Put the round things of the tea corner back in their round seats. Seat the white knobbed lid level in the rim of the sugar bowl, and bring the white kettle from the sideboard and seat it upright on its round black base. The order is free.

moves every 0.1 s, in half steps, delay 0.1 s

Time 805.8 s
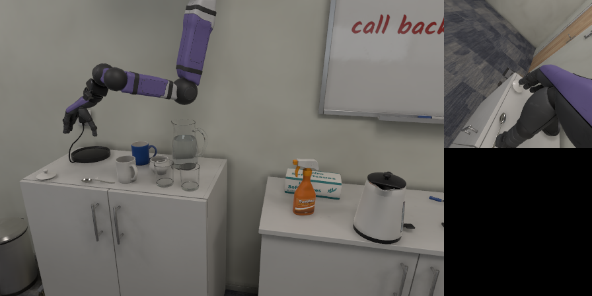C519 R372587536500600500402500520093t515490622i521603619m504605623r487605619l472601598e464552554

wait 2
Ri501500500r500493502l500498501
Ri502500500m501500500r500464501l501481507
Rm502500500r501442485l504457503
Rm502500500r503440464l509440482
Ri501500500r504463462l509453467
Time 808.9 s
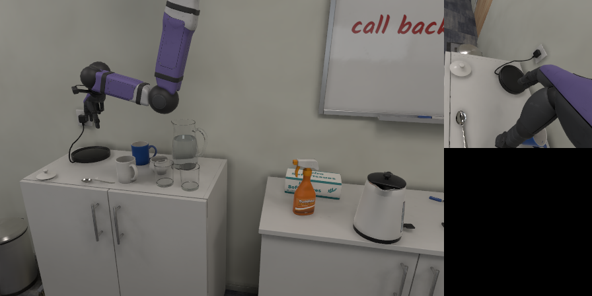C519 R372587569500600499442501581093t515490622i524603619m506605623r491531578l481532570e451552519

hold
B500500500
R500504500
R500516500e500516500
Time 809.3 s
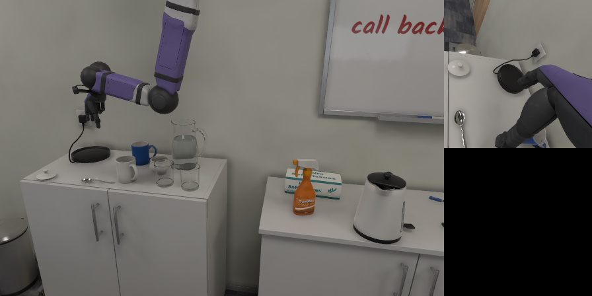C519 R372587569500600500442500582093t515490622i524603619m506605623r491531578l481532570e451552519

R500532500e500534500
R500546500e502546500
R500554500e508546499
R502552500e508544499
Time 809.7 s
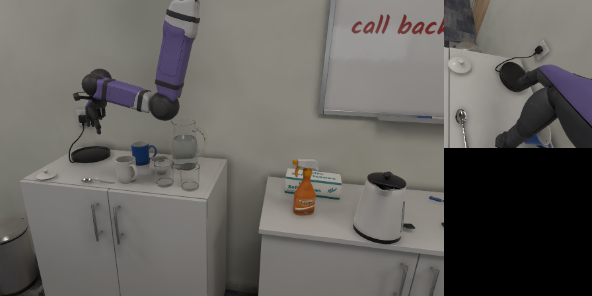C519 R372595569500600500442500582093t515490622i524603619m506605623r491531578l481532570e452558519

R500544500e502542500
R498538500e498542500
R500542500e500544500
R500544500e502544500
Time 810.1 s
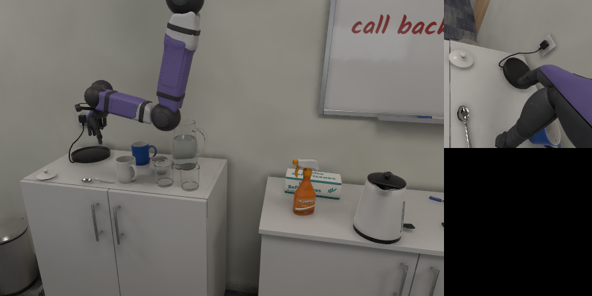C519 R372604569500600500443500582093t515490622i524603619m506605623r491531578l481532570e453567519

R500544500e502544500
R500542500e500542500
R500540500e500542500
R500534500e494540502
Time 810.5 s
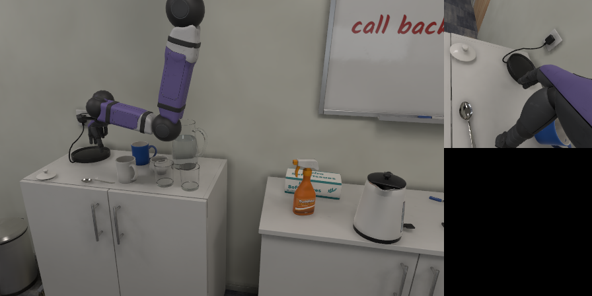C519 R372613569500600500442501582093t515490622i524603619m506605623r491531578l481532570e453576519

R500522500e488534501
hold
hold
hold
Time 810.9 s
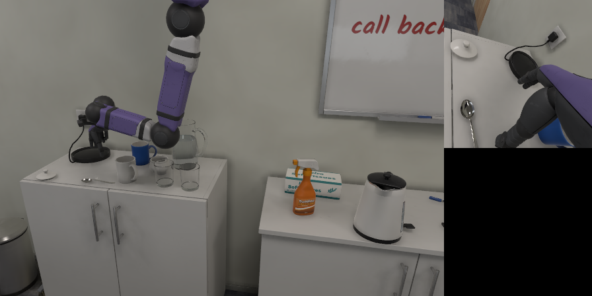C519 R372617569500600500442500582093t515490622i524603619m506605623r491531578l481532570e451583519

hold
hold
R478506502502494498500t500508500i500494502m500493500
R452512505506490496500t500512500i500490503m500488500
R425516505508486495500t500511500m500488500
